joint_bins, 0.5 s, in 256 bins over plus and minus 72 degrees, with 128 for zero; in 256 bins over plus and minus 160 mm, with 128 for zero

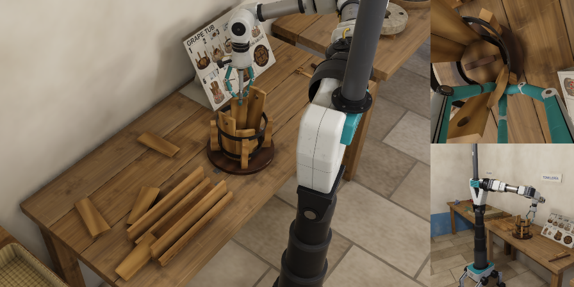R joints 68 81 -89 93 -87 72 -106, 407 -438 168, -7 13 -99, 44 -89 -14, 7, tips 0 -17 199, 6 3 197, -4 4 197. Torso joints 523. Base. Camera -142 960 1459, 30 -64 -71, -91 -42 0

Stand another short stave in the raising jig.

127 128 128 128 128 127 128 15 127 109 135 140 143 136 124 138 131 128 128 128 128
